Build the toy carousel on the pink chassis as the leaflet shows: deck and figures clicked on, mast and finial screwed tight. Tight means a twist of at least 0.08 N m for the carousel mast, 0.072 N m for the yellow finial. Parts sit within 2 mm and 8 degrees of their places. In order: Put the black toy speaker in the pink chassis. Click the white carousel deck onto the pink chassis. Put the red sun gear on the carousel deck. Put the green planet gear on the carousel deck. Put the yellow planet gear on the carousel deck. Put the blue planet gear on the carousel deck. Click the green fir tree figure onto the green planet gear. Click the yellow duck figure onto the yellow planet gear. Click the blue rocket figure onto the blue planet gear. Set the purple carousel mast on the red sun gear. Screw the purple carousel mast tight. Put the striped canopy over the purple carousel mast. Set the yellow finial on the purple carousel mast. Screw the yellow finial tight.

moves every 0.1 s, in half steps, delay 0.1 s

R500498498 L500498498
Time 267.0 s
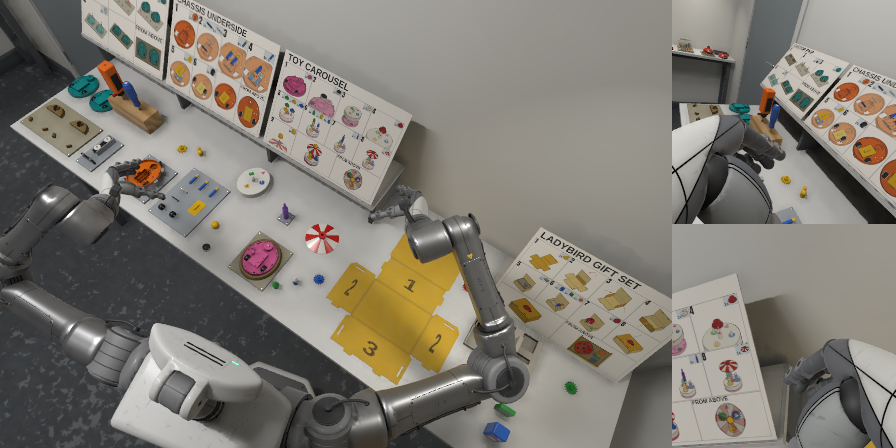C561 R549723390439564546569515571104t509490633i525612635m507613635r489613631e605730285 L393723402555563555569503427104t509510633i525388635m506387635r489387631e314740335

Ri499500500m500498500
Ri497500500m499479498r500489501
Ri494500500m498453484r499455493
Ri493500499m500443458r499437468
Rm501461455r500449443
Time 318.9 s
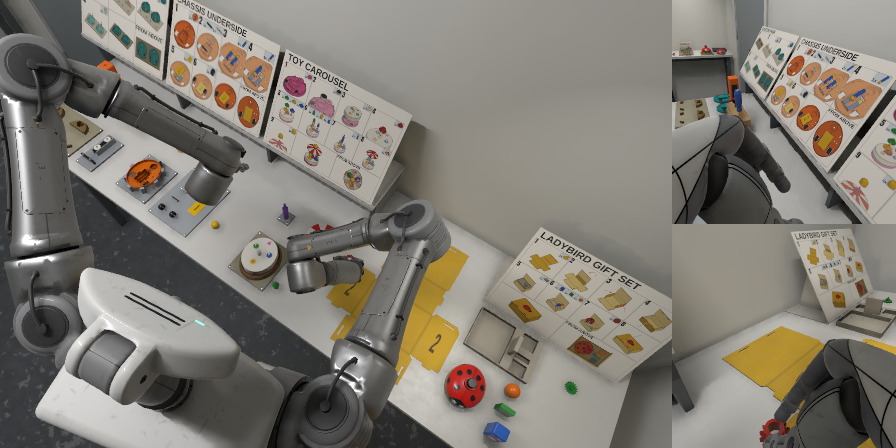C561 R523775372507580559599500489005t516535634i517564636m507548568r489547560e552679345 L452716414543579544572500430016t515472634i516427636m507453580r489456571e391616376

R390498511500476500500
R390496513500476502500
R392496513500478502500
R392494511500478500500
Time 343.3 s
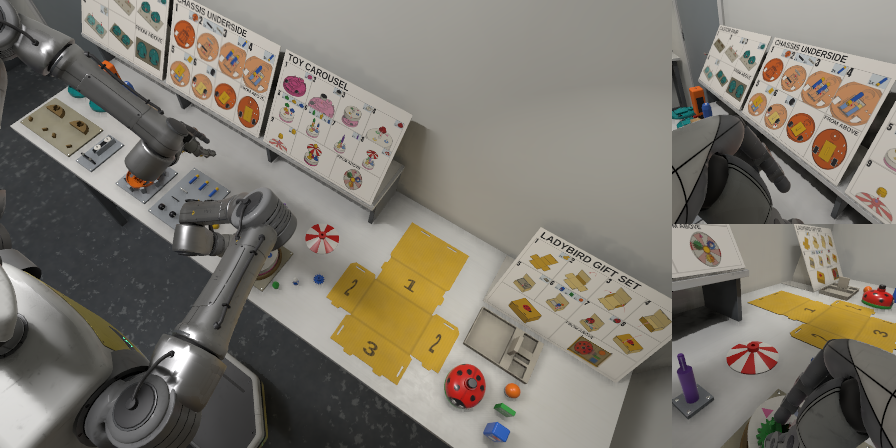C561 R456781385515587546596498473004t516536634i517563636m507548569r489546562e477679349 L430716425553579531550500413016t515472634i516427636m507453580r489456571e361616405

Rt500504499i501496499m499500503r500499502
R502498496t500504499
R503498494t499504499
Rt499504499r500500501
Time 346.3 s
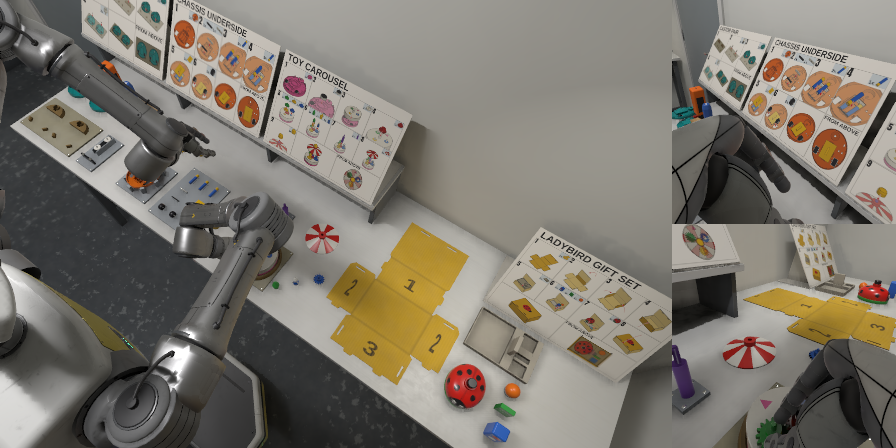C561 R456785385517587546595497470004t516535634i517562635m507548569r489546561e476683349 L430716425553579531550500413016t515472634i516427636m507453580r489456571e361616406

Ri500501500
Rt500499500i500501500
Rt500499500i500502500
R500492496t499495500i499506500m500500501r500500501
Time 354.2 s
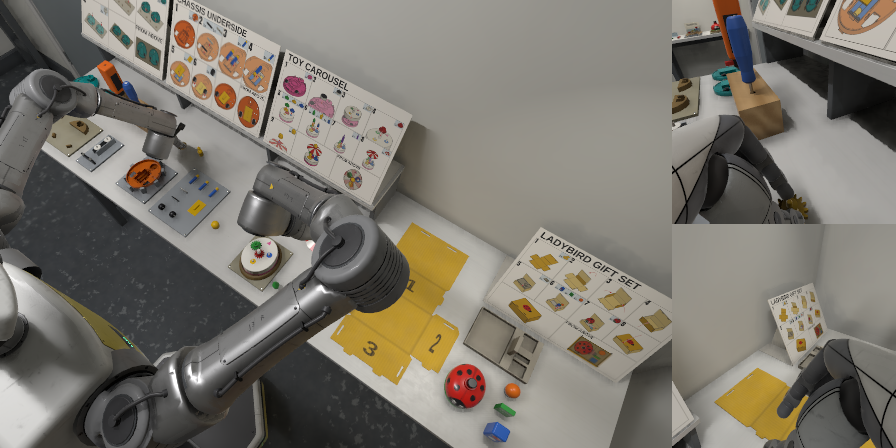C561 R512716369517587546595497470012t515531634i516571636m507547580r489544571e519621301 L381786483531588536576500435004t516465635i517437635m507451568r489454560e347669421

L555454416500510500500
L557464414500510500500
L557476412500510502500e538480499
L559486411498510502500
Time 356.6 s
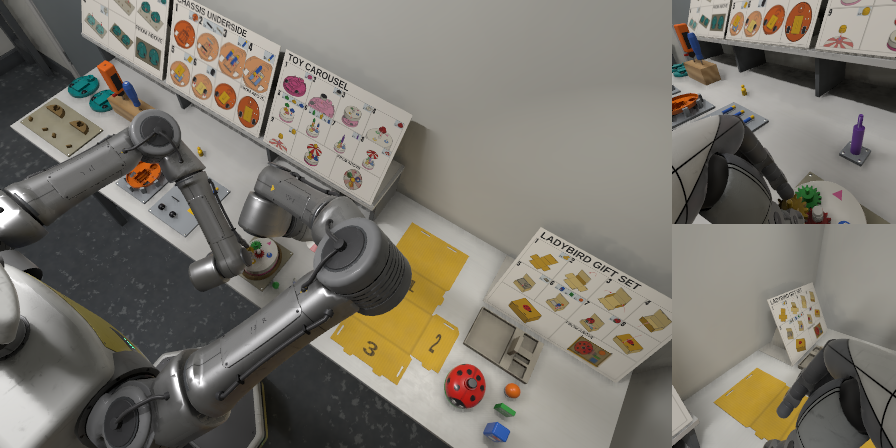C561 R513716368517587546595497470012t515531634i516571636m507547580r489544571e519621301 L454775375541589520543500410004t516465634i517437635m507451568r488454560e414679396

L500534496t500491498
Lt500491498
L496502500t500491497
Lt500491497
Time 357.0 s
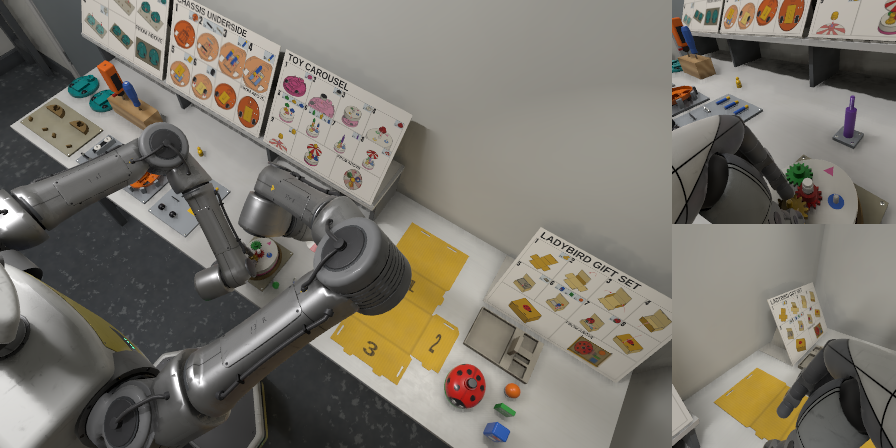C561 R513716368517587546595497470012t515531634i516571636m507547580r489544571e519621301 L455781374541589520543500410004t516465635i517437635m507451568r488454560e415683394

Lt500491497
Lt500491498
Lt500491498
L494500501t500491498
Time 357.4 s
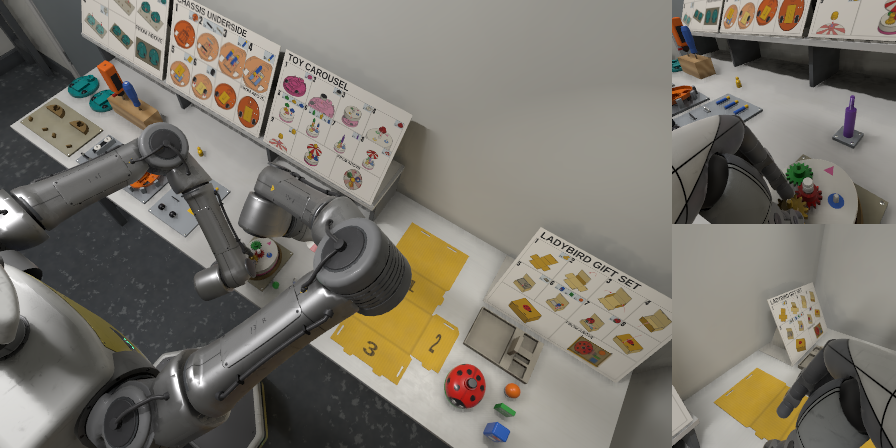C561 R513716368517587546595497470012t515531634i516571636m507547580r489544571e519621300 L455781373542589519543500410004t516465634i517437635m507451568r488454560e415683394

Lt500491497
L496498501t500491497
Lt500491497
L498498500t500491498
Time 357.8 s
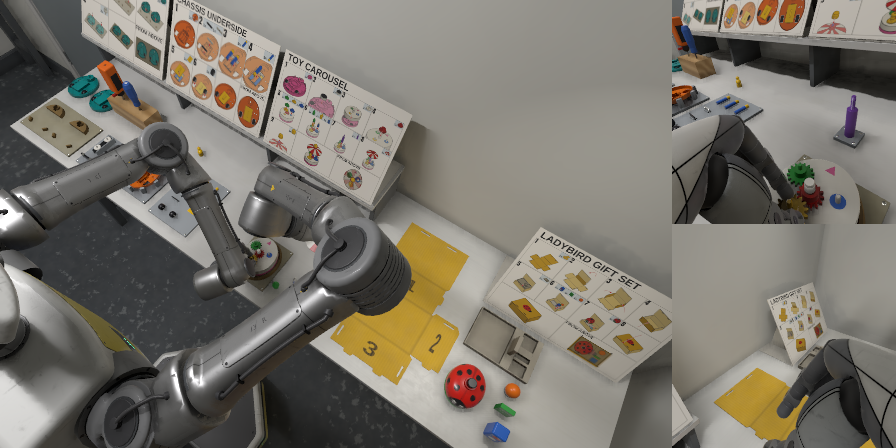C561 R513716368517587546595497470012t515531634i516571636m507547580r489544571e519621301 L454781374542589519543500410004t516465634i517437635m507451568r488454560e415683395

Lt500491498
L498500502498506500500t500491498
L500502504498510500500t500491497
L500504504498508500500t500491497
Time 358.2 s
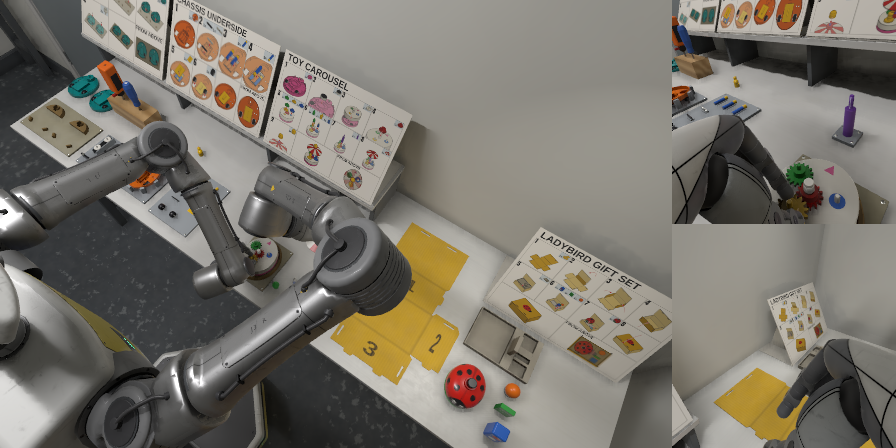C561 R513716368517587546595497470012t515531634i516571636m507547580r489544571e519621301 L455781374542589517539499408004t516465634i517437635m507451568r488454560e414682395

L498506502t500491498
L496508500t500491498
L498508500t500491498
L498506500t500492497i501506498
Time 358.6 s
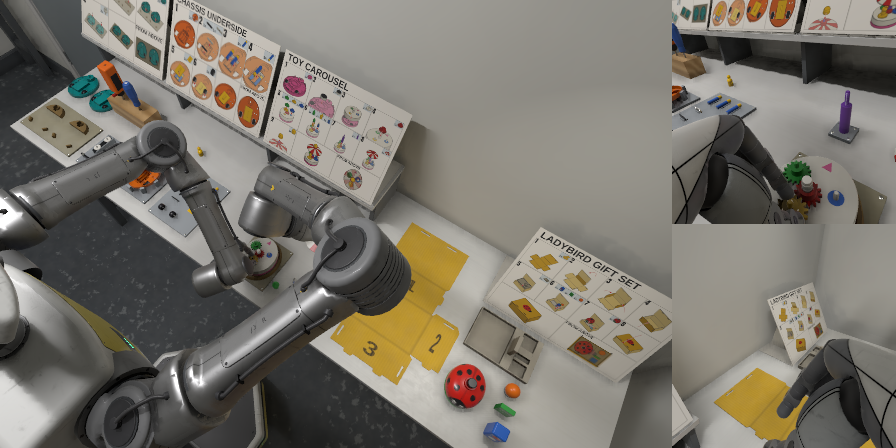C561 R513716368517587546595497470012t515531634i516571636m507547580r489544571e519621301 L455783374542589516538499408005t516465635i517437635m507451568r488454560e414682396

Lt500494498i501504499m500501501r501500501
Lt499495498i500503499m500501503r501501503
Lt499494499m500501504r500501504
Lt499494499r500501503
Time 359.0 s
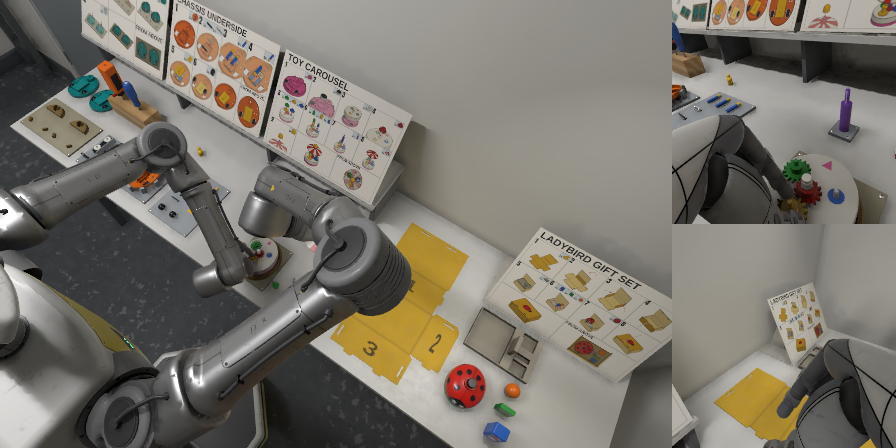C561 R513716368517587546595497470012t515531634i516571636m507547580r489544571e519621301 L455783374542589516538499408005t516465634i517437635m507452571r489455563e414683395

L498502500t500495499i501504499m500500502
L498504500t500495498
L498506500t500495498m500500501r500500501
L498506500t499494498
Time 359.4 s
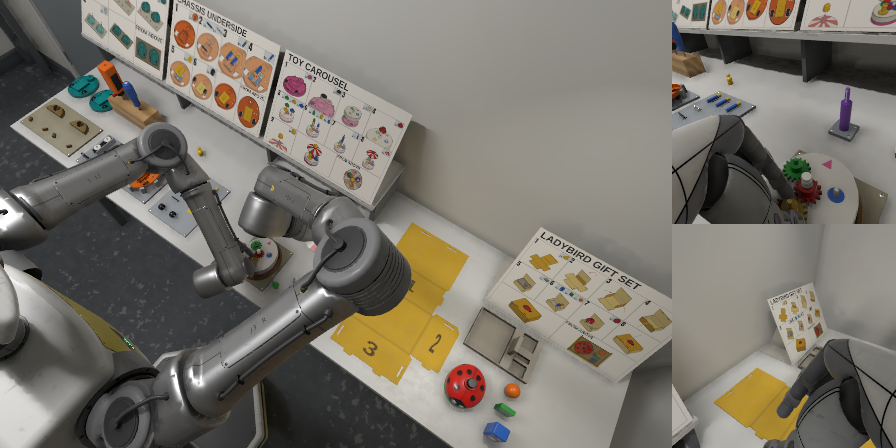C561 R513716368517587546595497470012t515531634i516571636m507547580r489544571e519621301 L455784374542589516538499408005t516466634i517437635m507453572r489455564e414683395

Lt499494499m500500501
Lt499494499
Lt499493499i500505499
Lt500492498i501506498m500500499r500500499
Lt500494499i501505499
Lt500498499i500502499
L498500500t500501500i500499500m500500501r500500501
Lm500500501
Lt500501500i500498500
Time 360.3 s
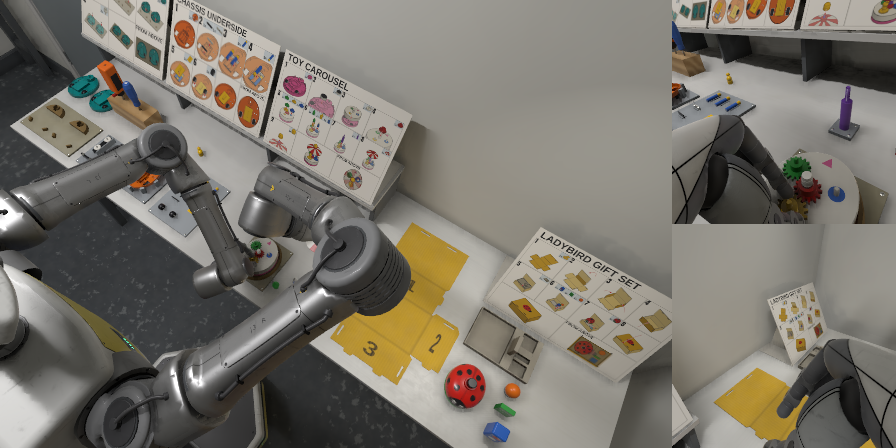C561 R513716368517587546595497470012t515531634i516571636m507547580r489544571e519621301 L455784374542589516538499408006t516467634i517437635m507453573r489455565e414684395

Lt500501500
L498498500t499503500i499496500
L494488499t499505500i499495500
L492474497t499505500
L489454495t500501500i500497500m500500502r500501502
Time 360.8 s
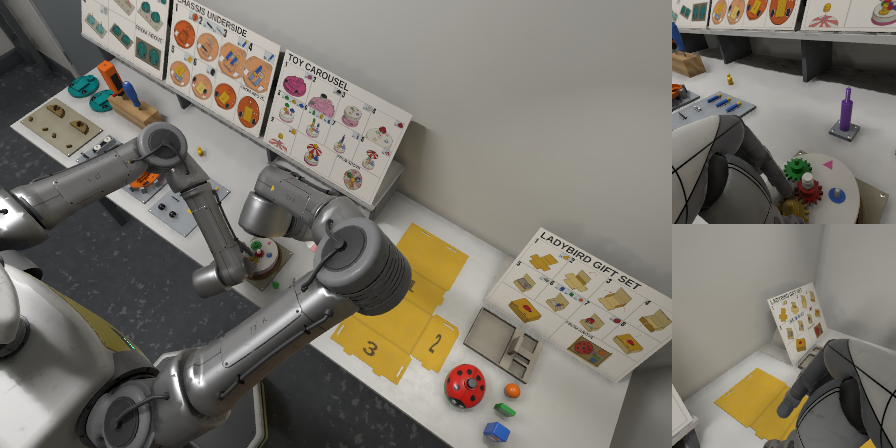C561 R513716368517587546595497470012t515531634i516571636m507547580r489544571e519621301 L454782374542589516538499408013t515471634i517431635m507453574r489455565e413682396

L487446494t500498500r500501504
L488462497m500500502r500501504
L494484499i499499500m500500502r500501503
Lm500500502
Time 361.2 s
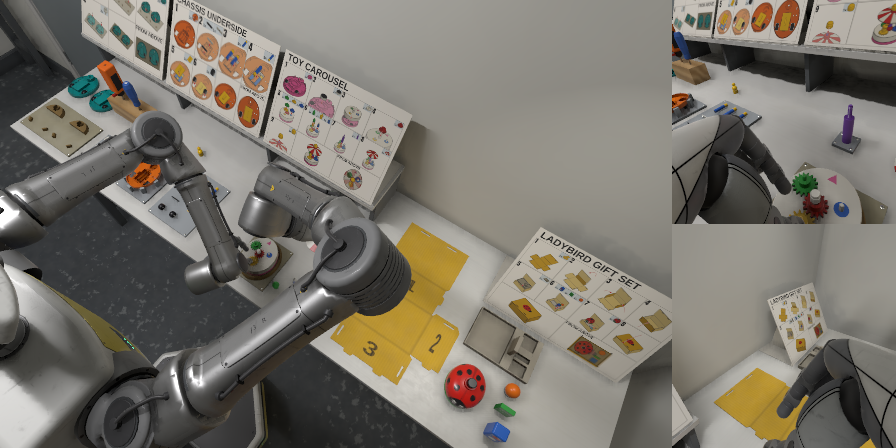C561 R512716368517587546595497470012t515531634i516571636m507547580r489544571e519621301 L452775374542589516538499407012t515470634i517430635m507453576r489456570e413677397

Lm499500502r500500501
L506502499500502500500t500501500i500499500m499500502r500500501
L541508491500514498500m500500502
L580512486500528498500m500500502
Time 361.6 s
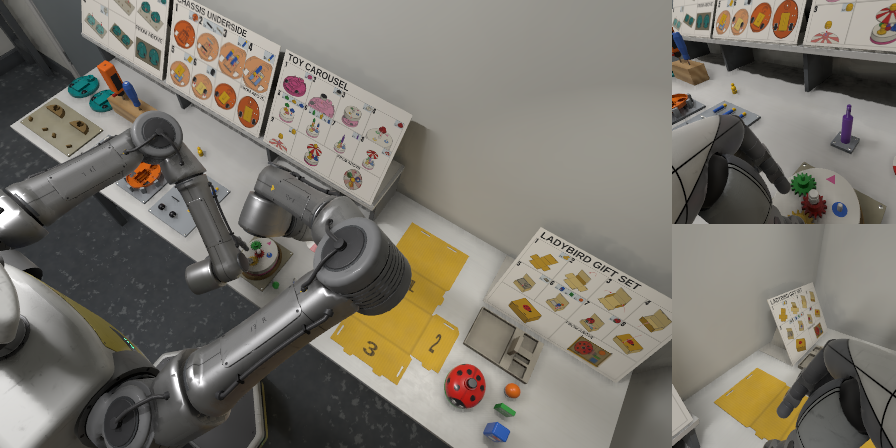C561 R513716368517587546595497470012t515531634i516571636m507547580r489544571e519621301 L454775374543589515537499407013t515470634i516428635m507453578r489457571e413677397

L605510483502536498500
L609506481502538498500
L609504481500538498500
L605508483500538498500
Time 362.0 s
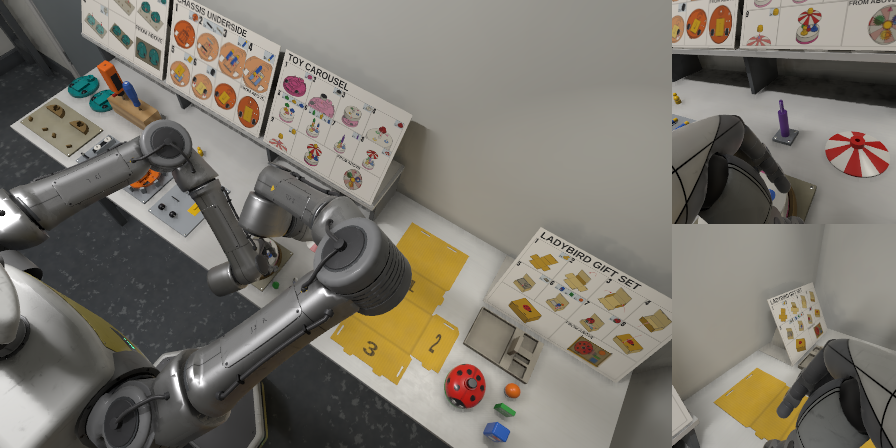C561 R513716368517587546595497470012t515531634i516571636m507547580r489544571e519621301 L476778369546589505513499401014t515470634i516428635m507453580r489457571e420676391

L600522486500538496500
L590534487500534496500
L564544490500524498500
L535542494500512498500
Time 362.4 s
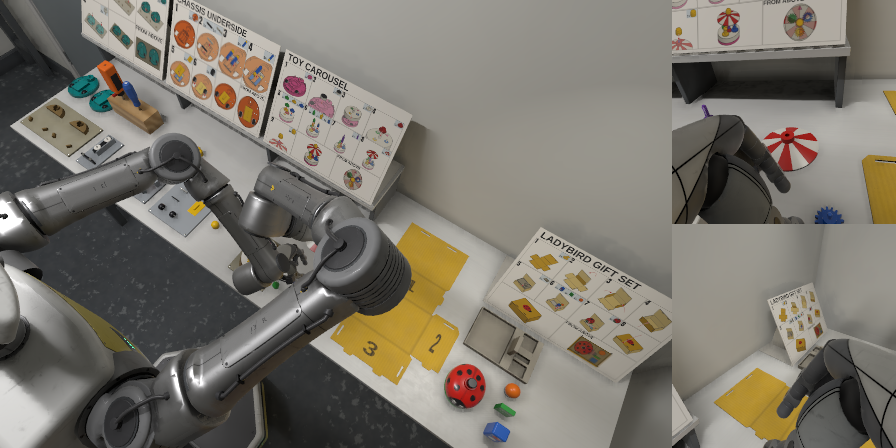C561 R513716368517587546595497470012t515531634i516571636m507547580r489544571e519621301 L496784366546589494488500401014t515470634i516428635m507453580r489457571e425679385

L512526498500506498500
L500508498500502498500
hold
L498498500
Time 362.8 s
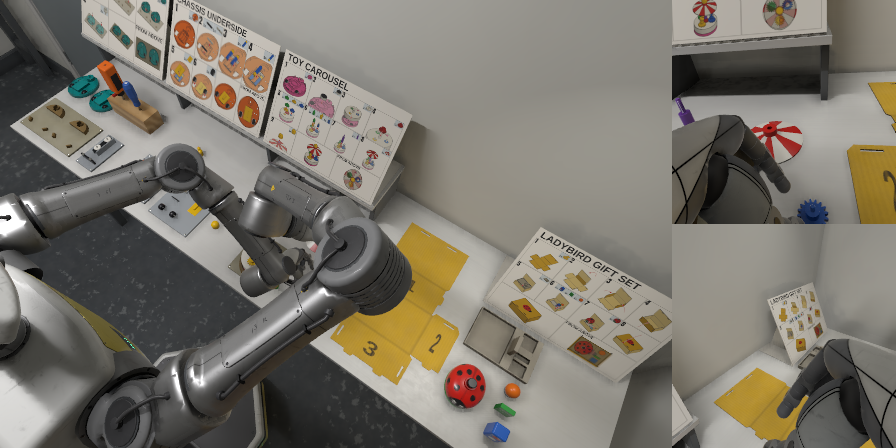C561 R513716368517587546595497470012t515531634i516571636m507547580r489544571e519621301 L499789365546588493485500401014t515470634i516428635m507453580r489457571e426684382

L500500500
L508508501
L514518500
L518526500
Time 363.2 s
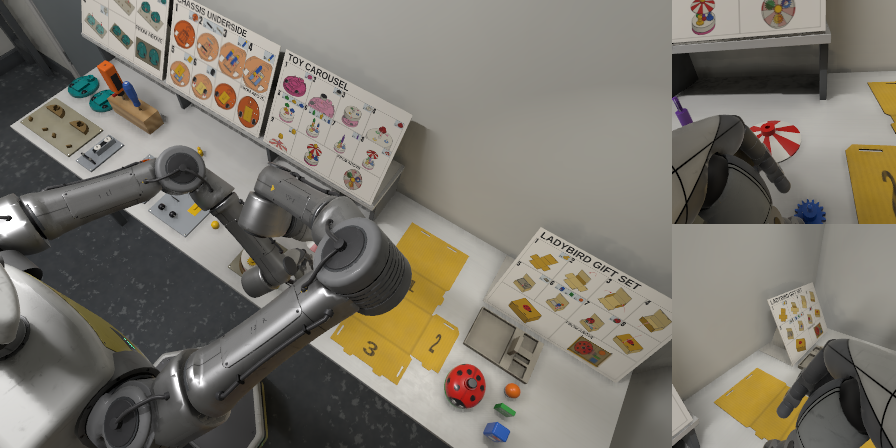C561 R513716368517587546595497470012t515531634i516571636m507547580r489544571e519621301 L500790365546588493485500401014t515470634i516428635m507453580r489457571e426685382

L520528498
L518524498
L512518499e497532492
L506510499
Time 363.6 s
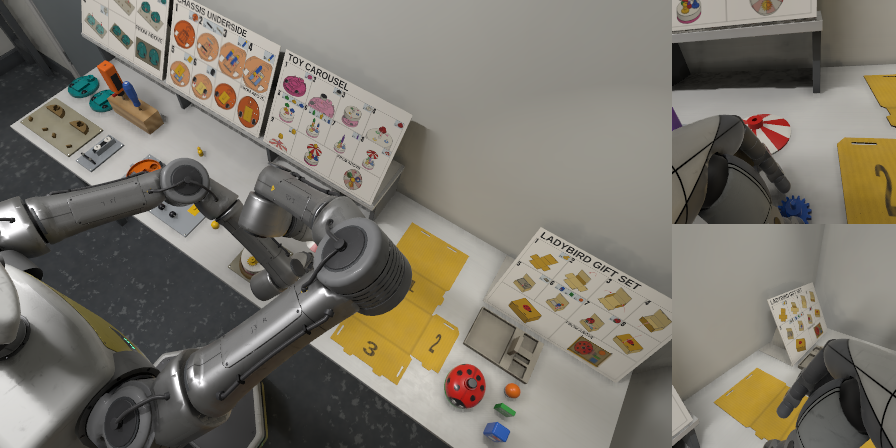C561 R513716368517587546595497470012t515531634i516571636m507547580r489544571e519621301 L505796365546588493485500401014t515470634i516428635m507453580r489457571e427691378

hold
hold
hold
Lt501496500i500503500
Lt501494500i500504500
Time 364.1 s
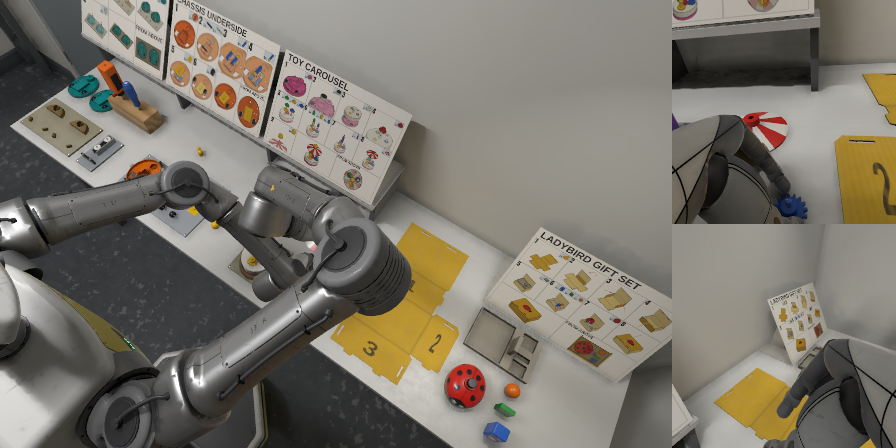C561 R513716368517587546595497470012t515531634i516571636m507547580r489544571e519621301 L506797365546588493485500401013t515470634i517428635m507453580r489457571e427693377

Li500504500
Lt501495500i500505500
Lt501495500i500505500
Lt501495500i501505500
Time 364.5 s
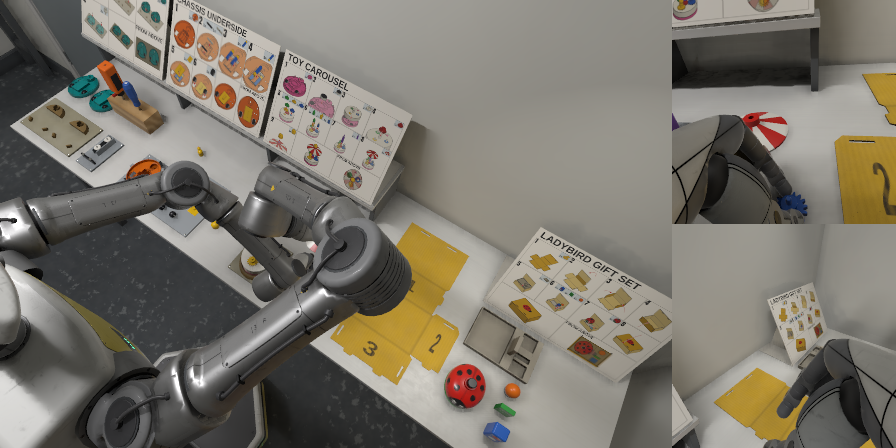C561 R513716368517587546595497470012t515531634i516571636m507547580r489544571e519621301 L506797365546588493485500401005t516464635i517433636m507453580r489457571e427693377

Lt500497499i500503499
Lt501493497i501507497m500500498r500499498
Lt501492497i501509497m500500496r500500497
Lt501492498i501507498r500500497
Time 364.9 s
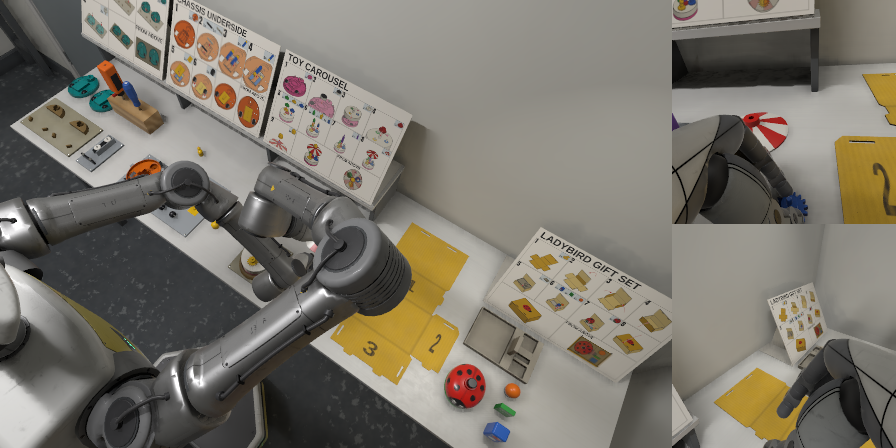C561 R513716368517587546595497470012t515531634i516571636m507547580r489544571e519621301 L506797365546588493485500401003t516463634i517435635m507453578r489456569e427693377

Lt501492498m500500497r500500497
Lt501492498m500500497r500500497
L496494500t501492498i501507498m500500497r500500497
L496486500
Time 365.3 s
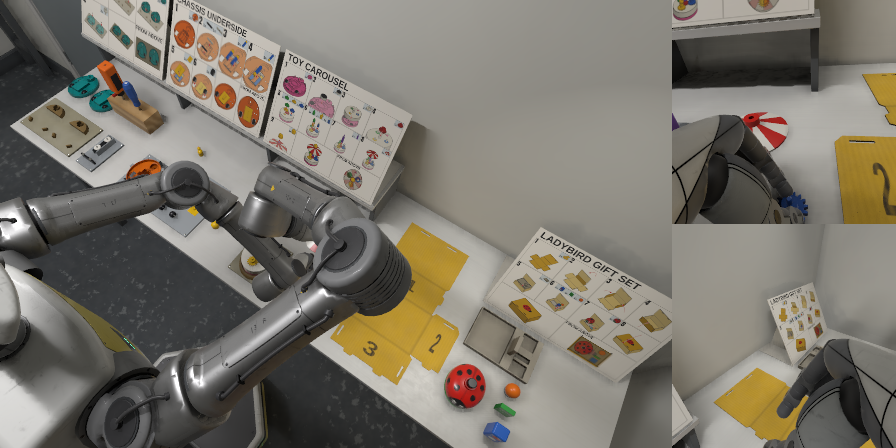C561 R513716368517587546595497470012t515531634i516571636m507547580r489544571e519621301 L506797365546588493485500401003t516463634i517435635m507452574r489456566e427693377

L498476500t501492498m500500497r500499497
L498466500t501492498i501508498m500500497
L498468500t501492498m500500497r500499498
Lm500500497r500499498
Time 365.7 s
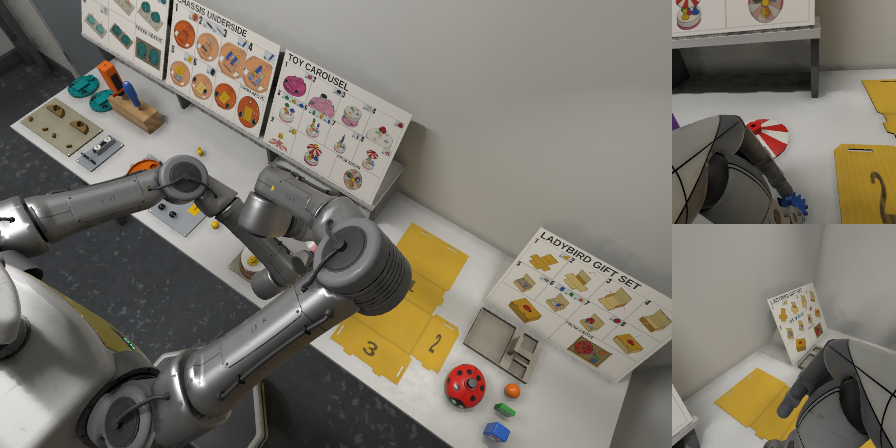C561 R513716368517587546595497470012t515531634i516571636m507547580r489544571e519621301 L506791365546588493485500401003t516462634i517435635m507452571r489455563e427689379

Lt501491497m500499498
L498498500
Lt500491497m500499499r500499499
L479486505500494500500
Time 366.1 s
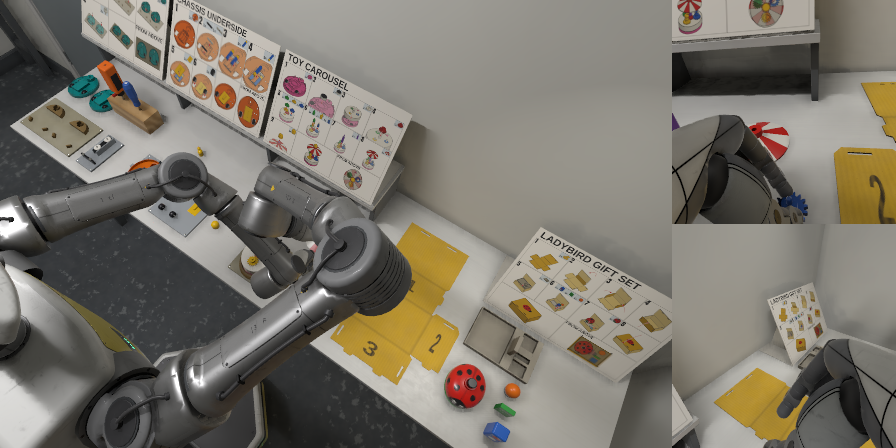C561 R513716368517587546595497470012t515531634i516571636m507547580r489544571e519621301 L506791365546588493485500401003t516462634i517435636m507451568r489455561e427688379

L450468516500482500500
L424456525500474500500
L414458528500470500500
L410462529500470500500
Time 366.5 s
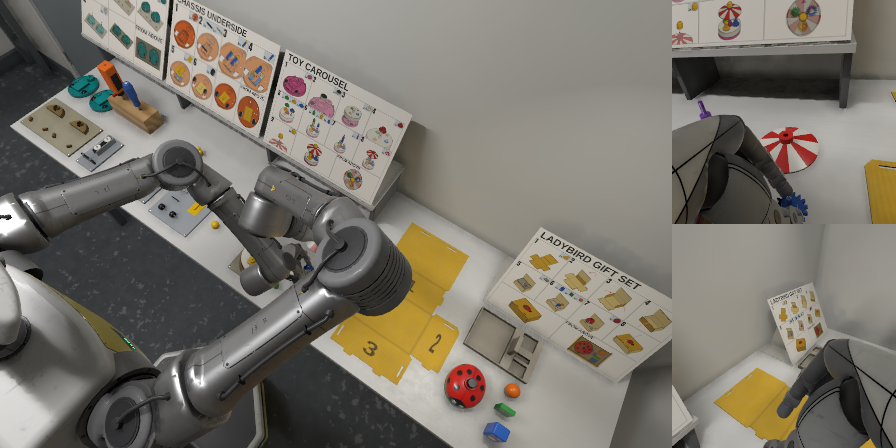C561 R513716368517587546595497470012t515531634i516571636m507547580r489544571e519621301 L495784369547588499498500400003t516462634i517435636m507451568r489454560e424684384

L410466529500470502500
L412466529502470502500
L412466529502470502500
L422474525500474502500
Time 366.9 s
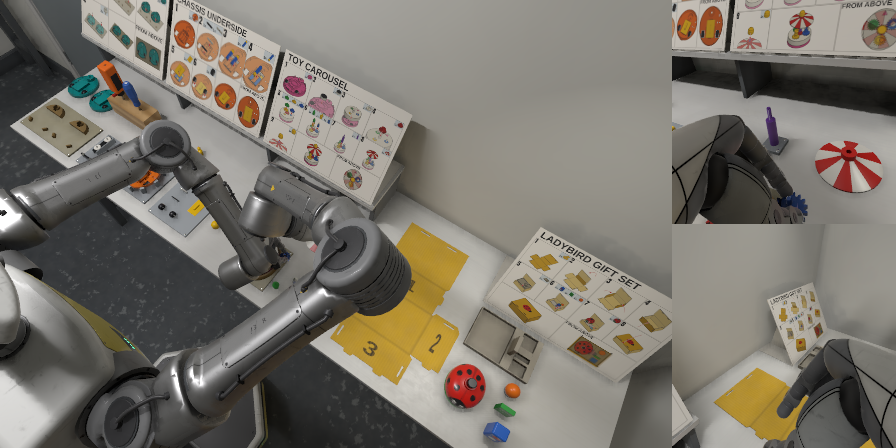C561 R513716368517587546595497470012t515531634i516571636m507547580r489544571e519621300 L475776377546588510522500402003t516462634i517435636m507451568r489454560e417677394

L441492517500480502500
L465514510500488502500
L483532504
L494532501500498500500
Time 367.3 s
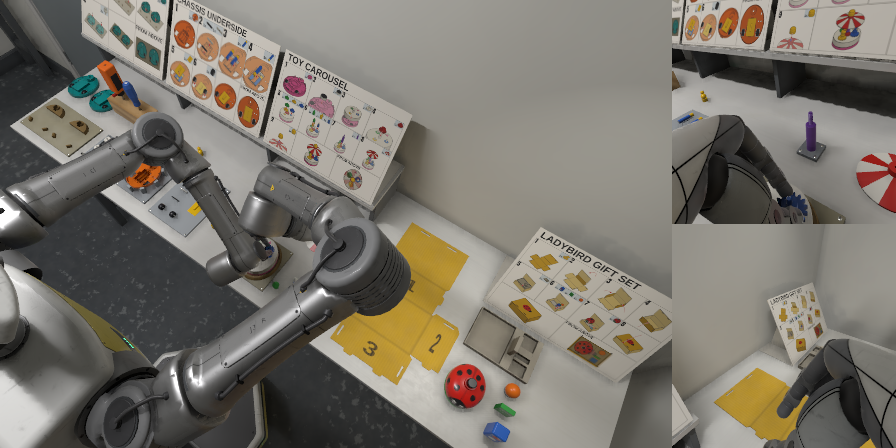C561 R512716368517587546595497470012t515531634i516571636m507547580r489544571e519621300 L467778380544589514531500405003t516462634i517435636m507451568r489454560e414679396

L498516498
hold
hold
hold
L496500498500496498500
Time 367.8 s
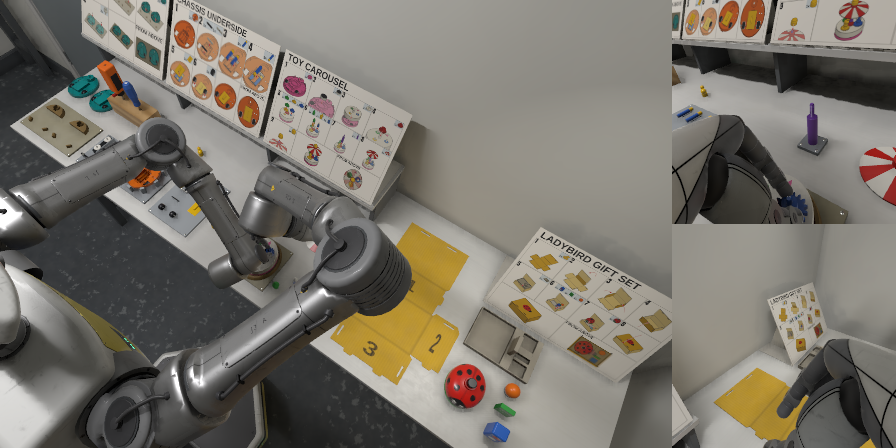C561 R513716368517587546595497470012t515531634i516571636m507547580r489544571e519621300 L467781380544589514531500405003t516462634i517435636m507451568r489454560e414681396

L497504496500492498500
L499506496500494498500t500492497
L498506498t500492497
L498508500t500492498
